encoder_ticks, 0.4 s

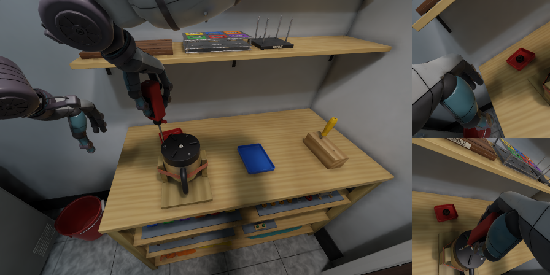R joints 151 15 -110 111 90 -90 123, 628 66 379, -1 1 -100, 83 -56 -1, 35, tips 21 31 153, 29 86 155, 6 87 154. L joints 115 70 -85 128 62 -75 62, 637 269 278, 1 -1 -100, -100 -1 -1, 74, tips 21 -11 153, 30 -105 155, 6 -105 155. Torso joints 471. Base. Head -10 42. Camera 204 -15 618, 73 -13 -67, -17 -99 0
3765,2222,796,3310,3074,1022,3449,35,21,31,153,29,86,155,6,87,154,3354,2844,1086,3510,2749,1190,2754,74,21,-11,153,30,-105,155,6,-105,155,471,0,0,2048,1935,2527

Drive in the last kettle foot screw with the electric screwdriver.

3760,2224,791,3320,3061,1026,3469,20,23,68,139,29,60,147,6,73,149,3354,2844,1086,3510,2749,1190,2755,74,21,-11,153,30,-105,155,6,-105,154,471,0,0,2048,1933,2527
